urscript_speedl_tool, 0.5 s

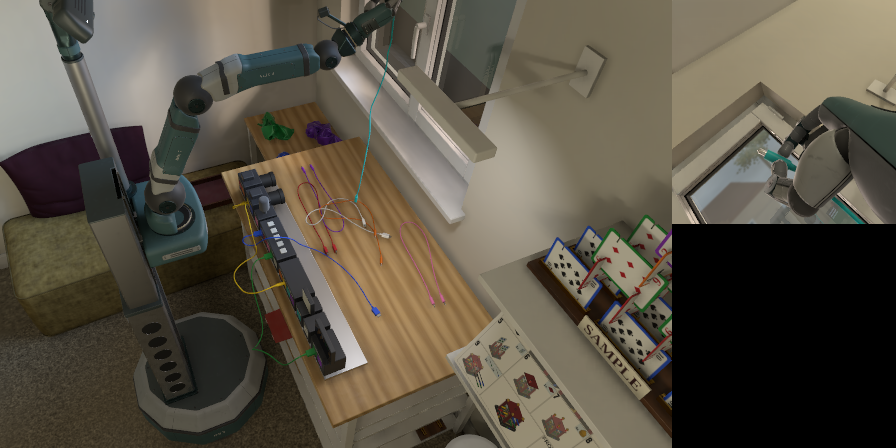R 170 600 1331, 46 -40 79, 70 -39 -60, 0, tips 18 34 107, 19 53 109, 6 45 63. Base. Camera 2351, 3 75 66, 100 -4 0

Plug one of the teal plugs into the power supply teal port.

speedl(in_tool([0.000, 0.000, 0.000, 0.00, 0.00, 0.00]), a=5)
rq_move(255)
set_thumb([0.000, 0.000, 0.000])
set_index([0.000, 0.000, 0.000])
set_middle([0.000, 0.000, 0.000])
set_base([0.000, 0.000, 0.000])
